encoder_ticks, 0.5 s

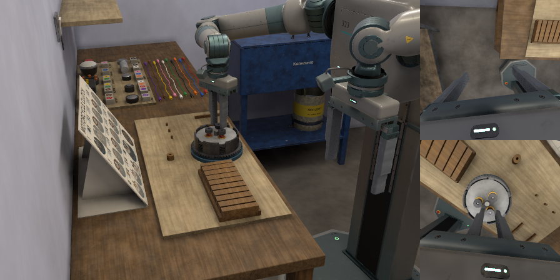R joints 66 55 -73 132 -102 97 54, 448 -255 907, 0 0 -100, 35 -94 -1, 32. L joints -27 121 27 124 112 -73 45, 455 391 1080, 0 0 -100, 0 -100 0, 128. Torso joints 717. Base. Camera 1021 976 1552, -36 -81 -46, -91 41 -2
2803,2669,1221,3547,893,3151,2659,32,1746,3423,2359,3460,3320,1220,2561,128,717,0,0,2048

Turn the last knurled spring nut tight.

2777,2665,1252,3547,886,3169,3247,0,1746,3424,2359,3460,3320,1220,2561,128,717,0,0,2048
